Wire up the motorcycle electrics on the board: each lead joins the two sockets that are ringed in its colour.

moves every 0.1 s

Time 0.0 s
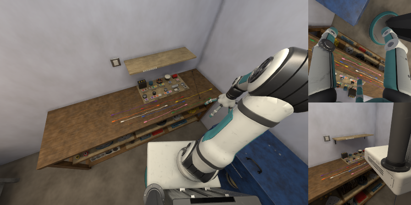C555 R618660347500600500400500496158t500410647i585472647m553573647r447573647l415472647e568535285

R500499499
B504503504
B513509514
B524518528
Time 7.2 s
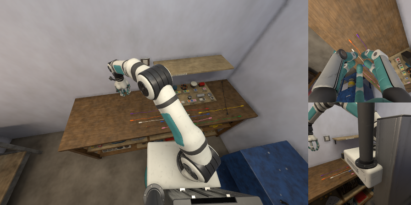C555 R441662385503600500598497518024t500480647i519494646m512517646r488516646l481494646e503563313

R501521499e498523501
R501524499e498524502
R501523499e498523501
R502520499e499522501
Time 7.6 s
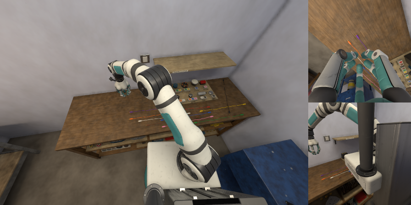C555 R441663385503600500598497518024t500480647i519494646m512517646r488516646l481494646e502563313

R502518499e499521500
R501518499e499521500
R501518499e499521500
R501518499e499521500
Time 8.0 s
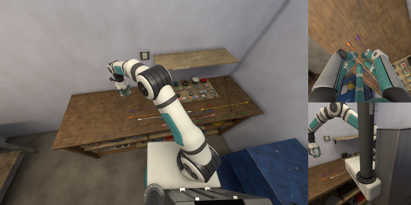C555 R441663385503600500598497518024t500480647i519494646m512517646r488516646l481494646e502563313

R501519499e499521500
R501518499e499521500
R501518498e499521500
R501517499e499521500
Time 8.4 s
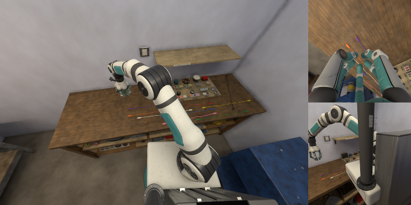C555 R441664385503600500598497518024t500480647i519494646m512517646r488516646l481494646e502564313

R501518499e499521500
R501518499e499521500
R501518499e499521500
R501517499e499521500
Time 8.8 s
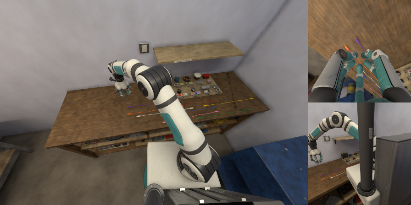C555 R441663385503600500598497518024t500480647i519494646m512517646r488516646l481494646e502564313

R502518499e499521500
R502518499e499521500
R501519499e499522500
R501519499e499522500
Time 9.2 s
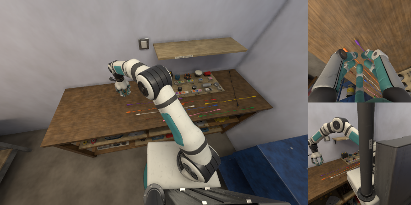C555 R441663385503600500598497518024t500480647i519494646m512517646r488516646l481494646e502563313

R501520499e499522501
R501519499e499521501
R501518499e499521500
R501518499e499521500
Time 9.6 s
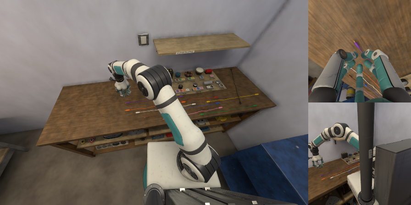C555 R441664385503600500598497518024t500480647i519494646m512517646r488516646l481494646e502565313

R501517499e499521500
R501518499e499521500
R501518499e499521500
R501515499e500520500
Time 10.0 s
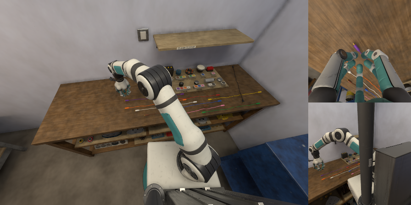C555 R441663385503600500598497518024t500480647i519494646m512517646r488516646l481494646e502564313

R501510499e500517499
R501505499e500511499
R501502499
hold
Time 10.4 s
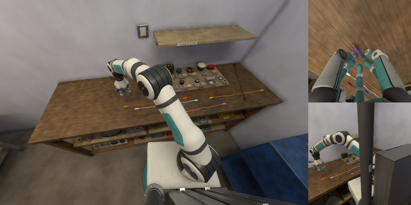C555 R441661385503600500598497518024t500480647i519494646m512517646r488516646l481494646e503563313

hold
hold
Rt500498499i502499500m501502500r499502500l498499500
Rt500484499
Rt500484500
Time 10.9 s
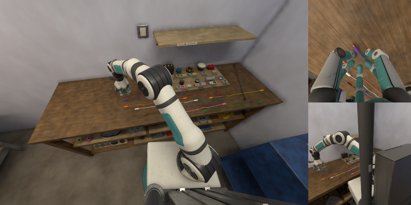C555 R441662385503600500598497518028t500476646i520494646m512518646r488517646l480493646e503563313

hold
hold
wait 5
Ri496501500l503501500
hold
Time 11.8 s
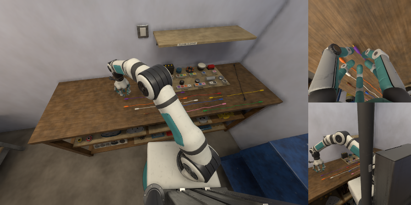C555 R441662385503600500598497518038t500464647i521493646m513518646r487518646l479493646e503563313

hold
hold
hold
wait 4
R502505497
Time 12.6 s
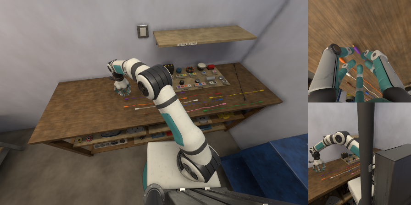C555 R441662385503600500598497518038t500464647i517494646m513518646r487518646l482494646e503563313

R503512496
R504517495500501500500
R504518495501502500500
R503517495
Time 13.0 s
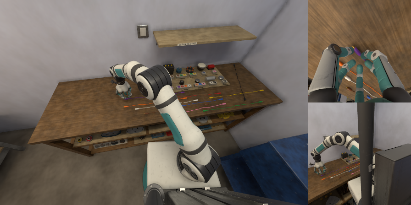C555 R443670384503600501599497516038t500464647i517494646m513518646r487518646l482494646e502564313

R502515497
R501513499
R501510499
R501507499
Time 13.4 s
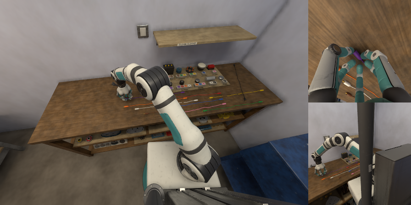C555 R443675383503600501599497516038t500464647i517494646m513518646r487518646l482494646e501565314

R501505499
R501504499
R501503499
hold
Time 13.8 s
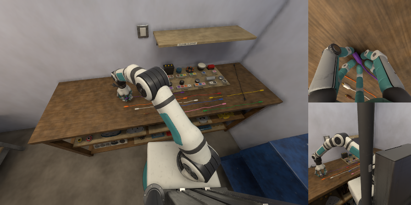C555 R443677383503600501599497516038t500464646i517494646m513518646r487518646l482494646e501566315

Rt500500499
Rt500501499
hold
Ri497501500m498497500r502497500l503501500
Rt500500501
Ri497501500m498497500r502497500l503501500
Rt500501502i497501500m498497500r502497500l503501500
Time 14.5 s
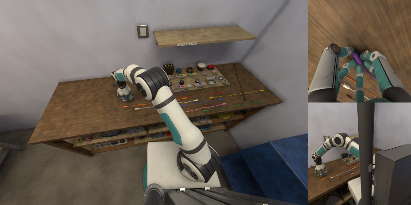C555 R443677383503600501599497516034t500464646i515495647m511516647r489516646l485495646e501566315

Ri497501500m498497500r502497500l503501500
Ri497501500m498497500r502497500l503501500
Rt500500499i497501500m498497500r502497500l503501500
Rt500499498i497501500l503501500
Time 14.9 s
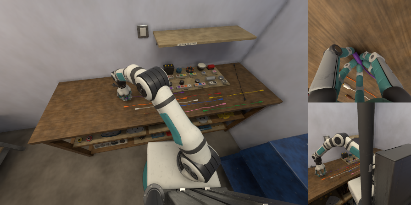C555 R443677383502600501599497516029t500465647i513496647m509513647r491513646l487496647e501566315

Rt500497498i496501500l503501500
Rt500497498l503501500
hold
Rt500500501l503502500
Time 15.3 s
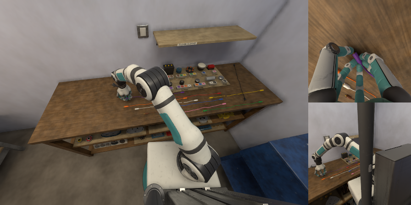C555 R443677383503600501599497516029t500462645i512496648m508512647r491512647l488496648e501566315

Ri496501499r501498500
hold
R501497499t500501501i494502498r501499500l506501498
R501494499i492502496m500498499r501498498l508501496
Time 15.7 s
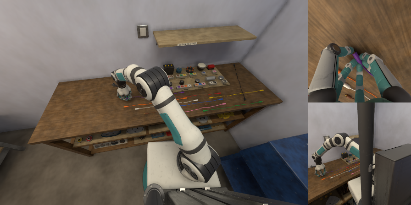C555 R443676383503600501599497516029t500463647i512497649m509512647r491512648l488497649e501566314

R501490499
R501487499m499497499l509501496
R501486499i491501496m499497499
R501486499m498498499r501498499l509500496
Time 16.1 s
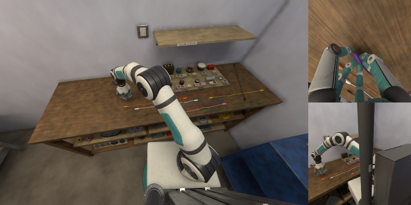C555 R443672383503600501599497516028t500463647i512497649m509511647r491512646l488497649e502564313

R501490499
hold
hold
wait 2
Rt500504502i495501497m500501500r501500501l506502497
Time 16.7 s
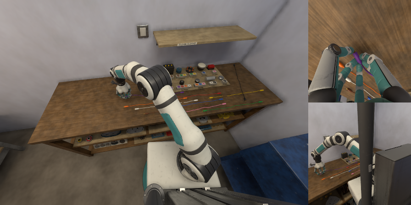C555 R443670383503600501599497516027t500463647i512496649m508511647r491511646l489496649e502563313

Ri494502497m500502500l508503496
Rt500504502i493502496r502500501
Rt500506501i492502496r502499500
Rt500508500i491500496m498500499r502498498
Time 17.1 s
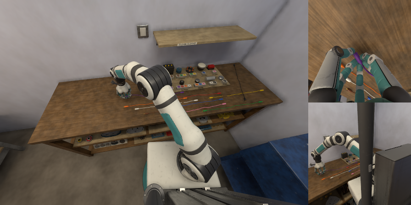C555 R443670383503600501599497516026t500467649i512498649m509513647r492512648l489498649e502563313

Rt500508499i491499496m498498499r500500499l509500496
hold
hold
Rt500513496i494499497m500498500r500498499l505499498
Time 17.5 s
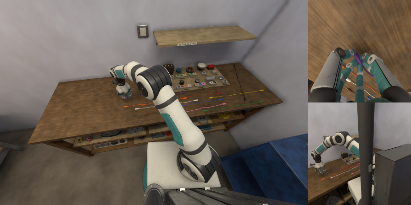C555 R443670383503600501599497516024t500471650i512498649m508513647r492513647l489498649e502563313

Rt500514495i492499496m500497500r500496498l506498497
Rt500515494i491498496m501496500r499496498l508497497
Rt500513494i490497496m500498500r500499500l509497496
Rt500512495m500500499
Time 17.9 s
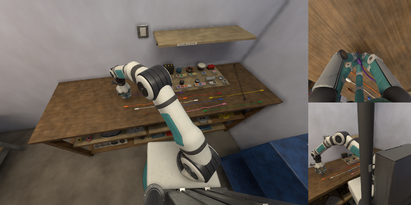C555 R443670383503600501599497516012t500484645i512496649m509510647r491510646l488496649e502563313

Rt500508497
R500498499t500495503i496502498m499499500r502498500l505502498
R500495499t500496502i495502497m499500499r502499499l505502497
R501492499t500503499i486505492m494492495r506492495l514505492
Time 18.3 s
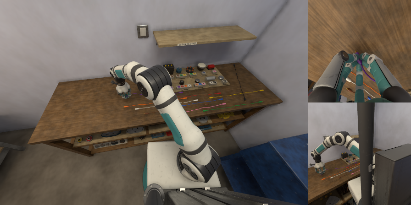C555 R443670383503600501599497516013t500484646i512497649m508511647r492511647l488496649e502563313

R501490499t500513493i477507485m489485488r511486489l523507485
R501489499t500518488i470508478m485480483r514480483l530508478
R501487499t500515490m486481484r513481484
R501485499m487482485
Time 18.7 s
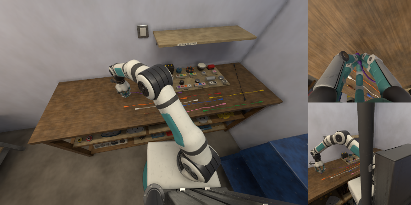C555 R443666383503600501599497516007t500488644i511497648m507509645r493509645l489497648e503562312

R501484500
R501487499r513482485l530507478
R501493499
hold
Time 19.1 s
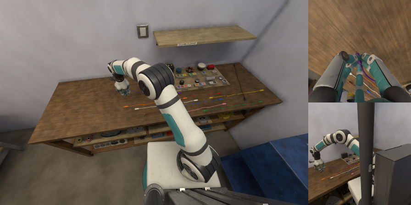C555 R443661383503600501599497516007t500488644i511497648m507509645r493509645l489497648e504560311

hold
hold
R490493497501498501500t500513492i471507479m489483487r512483486l529506479
R478488495503495503500t500511493i473506481m490485489r510485488l527505481
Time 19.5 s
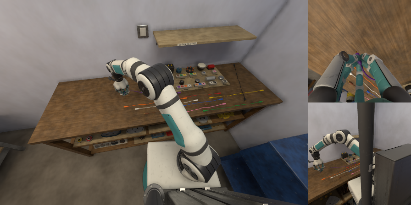C555 R441660383502600501598498517007t500488644i511497648m507509645r493509645l489497648e503560311

R466488492505491504500t500510494i474505483m491486490r510486490l526505483
R459492490507488506500i475505484m492487491r509487491l525504484
R455495489508486507500t500509494i476505484r508488491l524504484
R456497490508485507500m493488492
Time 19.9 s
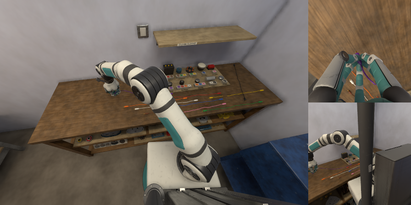C555 R424656380493599510594503534007t500488644i511497649m507509645r493509646l489497649e499561307

R458497491509484507500i476505485r508489492l524504485
R458497491509484507500m493489493r507489492l523504485
R458497490509485507500i477504485
R457498491509485507500m494489493r507490493
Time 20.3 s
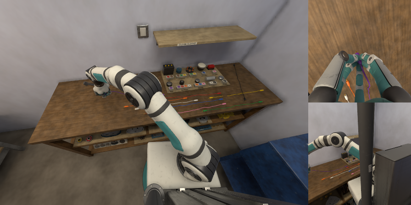C555 R402656376479595521582506557007t500487644i511496649m507509646r493509646l489496649e493563303

R454497493510486508500
R454497499510487508500
R467497518510491508500
R485497536508494507500
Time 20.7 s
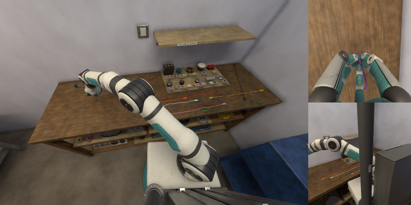C555 R385655380465589529570505571007t500487644i511496649m507509646r493509646l489496649e488570303

R513496540506495503500m494490494r506490494l523503486
R535496532504494499500
R548495523503492497500
R552496518503490495500
